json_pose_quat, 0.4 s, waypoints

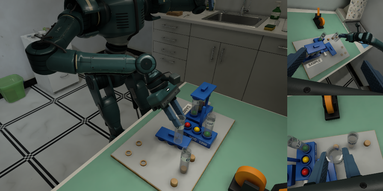R 584 -229 176, 62 12 -78, 18 -98 0, 28. L 371 164 459, 54 -67 -51, -57 -74 36, 110. Base. Camera 840 -650 597, -58 59 -56, 71 70 -1
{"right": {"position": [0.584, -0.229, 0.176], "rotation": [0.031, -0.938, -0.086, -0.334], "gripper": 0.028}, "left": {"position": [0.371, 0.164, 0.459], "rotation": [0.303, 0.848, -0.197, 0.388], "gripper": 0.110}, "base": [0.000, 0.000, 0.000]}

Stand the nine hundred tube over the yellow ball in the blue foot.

{"right": {"position": [0.583, -0.166, 0.179], "rotation": [0.106, -0.895, -0.291, -0.322], "gripper": 0.024}, "left": {"position": [0.371, 0.164, 0.458]}}
